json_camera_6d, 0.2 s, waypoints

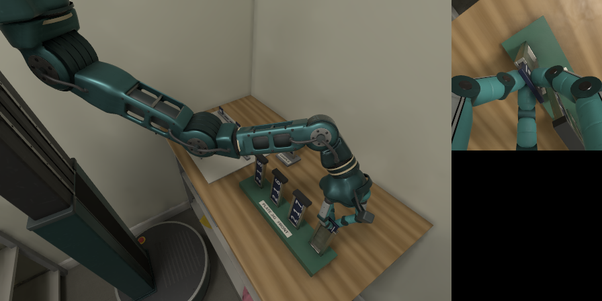R 267 175 532, 5 84 53, -84 -25 48, 5, tips 0 -10 150, 11 7 153, -8 4 151. Base. Camera 1551, -5 -72 -69
{"arm": {"position": [0.267, 0.175, 0.532], "rotation": [-0.539, 0.474, -0.697, -0.841, -0.249, 0.480], "gripper": 0.005, "thumb": [0.000, -0.010, 0.150], "index": [0.011, 0.007, 0.153], "middle": [-0.008, 0.004, 0.151]}, "base": [0.000, 0.000, 0.000]}

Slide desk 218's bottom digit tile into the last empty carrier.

{"arm": {"position": [0.267, 0.170, 0.527], "rotation": [-0.539, 0.474, -0.697, -0.841, -0.249, 0.481], "gripper": 0.032, "thumb": [0.000, -0.025, 0.152], "index": [0.021, 0.013, 0.153], "middle": [-0.023, 0.012, 0.153]}, "base": [0.000, 0.000, 0.000]}
